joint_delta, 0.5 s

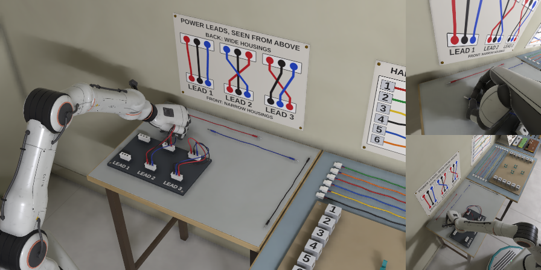R joints -27 35 93 -66 27 109, 756 307 780, 20 34 -92, 86 -51 0, 0, tips 25 55 154, 28 74 156, 9 62 97, -14 57 87, -29 56 78. Torso joints 380. Base. Camera -66 -1007 2030, 45 62 -64, 78 -62 -6

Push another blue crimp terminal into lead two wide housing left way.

R501469505544516442500t501505498i500495498m500501493r499502494l499502495
